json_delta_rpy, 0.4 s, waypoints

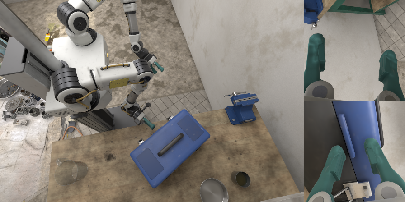R 319 -287 141, 63 -77 -2, 2 -1 100, 26. L 425 44 189, 54 -58 -62, -44 43 -79, 72. Camera 315 -476 949, 4 39 -92, 98 -19 -4

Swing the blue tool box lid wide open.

{"right": {"position": {"x": 0.8, "y": -5.4, "z": -6.9}, "rotation": {"roll": -0.9, "pitch": -1.1, "yaw": -1.2}}, "left": {"position": {"x": 29.5, "y": 48.4, "z": 7.7}, "rotation": {"roll": 2.3, "pitch": 0.4, "yaw": 9.1}}}
